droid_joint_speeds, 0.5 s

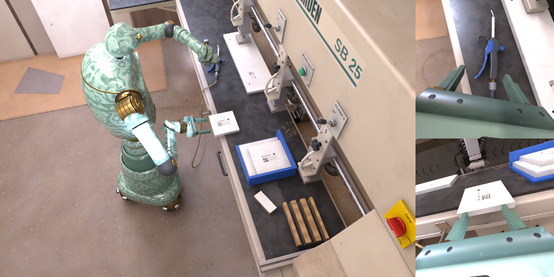R joints 32 48 -87 127 -18 -97 -54, 408 -179 922, 97 0 -26, 0 -100 0, 72. L joints 79 30 -83 94 103 -143 -2, 534 231 995, 25 52 -82, 89 -45 0, 85. Torso joints 370. Base. Camera 207 -1275 2379, 10 57 -82, 97 -23 -4

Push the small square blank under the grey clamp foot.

[0.51, -0.12, 0.14, -0.36, 0.76, 0.43, -0.37, 0.35, 0.00, 0.00, 0.00, 0.01, 0.00, 0.00, 0.01, 0.23, 0.000, 0.000, 0.000, 0.000]
